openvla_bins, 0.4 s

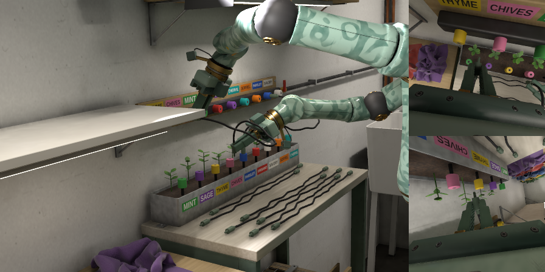R 95 30 1556, -81 55 -20, 36 19 -92, 12. L -21 -56 1398, -43 85 31, 57 -1 82, 12. Base. Camera 1362, -4 -98 -20

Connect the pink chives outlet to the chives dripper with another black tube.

121 125 149 127 128 129 0 136 127 149 128 128 128 1 128 128 128
